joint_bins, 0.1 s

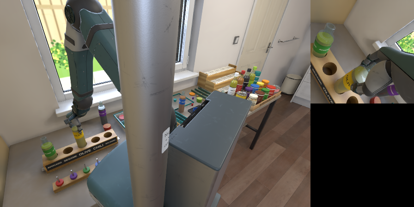R joints -1 38 125 -20 0, 553 27 960, 0 0 -100, 100 3 0, 39, tips 15 20 124, 21 74 125, 4 73 125. Torso joints 768. Base. Camera -153 281 1518, 51 -68 -53, -79 -61 2

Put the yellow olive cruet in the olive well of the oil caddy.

128 134 126 124 128 62 128 128 128 128 128 128 128 128 128 128 128 128 128
